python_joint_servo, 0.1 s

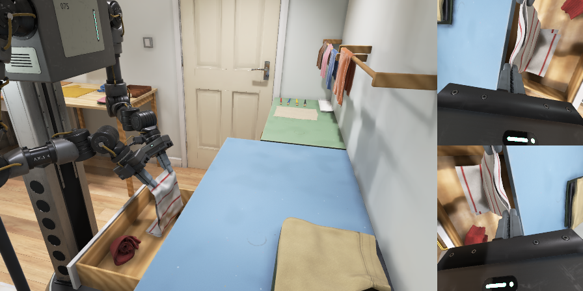R joints -6 23 -51 118 36 -64 -69, 385 -143 898, 59 14 -80, 81 -7 59, 3. L joints -4 2 -49 104 23 -60 -76, 400 -28 889, 53 -34 -78, -81 8 -58, 3. Torso joints 927. Base. Camera 749 -877 1410, -17 89 -42, 98 19 0
right.servo_j([-0.102, 0.402, -0.895, 2.066, 0.635, -1.113, -1.211])
right.gripper.move(0.003)
left.servo_j([-0.063, 0.042, -0.854, 1.808, 0.393, -1.039, -1.322])
left.gripper.move(0.003)
torso.move(0.927)
base.move(0.000, 0.000, 0.000)

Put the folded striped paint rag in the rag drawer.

right.servo_j([-0.079, 0.400, -0.792, 1.986, 0.329, -1.111, -0.973])
right.gripper.move(0.000)
left.servo_j([-0.040, 0.003, -0.760, 1.714, 0.238, -1.027, -1.245])
left.gripper.move(0.001)
